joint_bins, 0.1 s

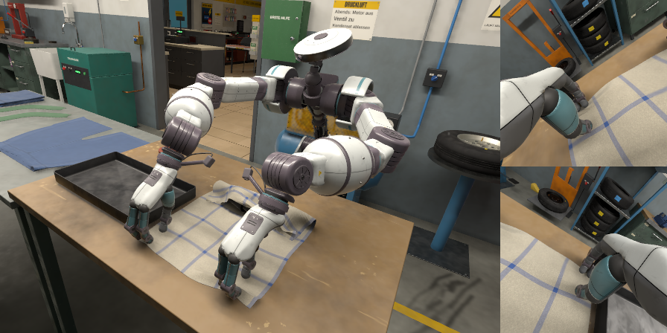R joints 133 11 -104 47 76 -58 47, 1074 -36 21, 0 0 -100, 100 -7 0, 28, tips 21 35 153, 30 83 155, 6 82 154. L joints 122 26 -76 49 67 -61 21, 1080 226 21, 1 -1 -100, -100 7 -1, 29, tips 20 -32 153, 30 -82 155, 6 -81 154. Torso joints 269. Base. Camera 1481 464 515, -78 -45 -43, -53 85 7

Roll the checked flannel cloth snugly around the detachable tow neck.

128 128 128 129 128 128 129 42 128 129 128 128 127 128 128 127 128 128 129 128 130 128 128 129 46 128 127 128 128 129 128 128 129 128 128 128 128 128
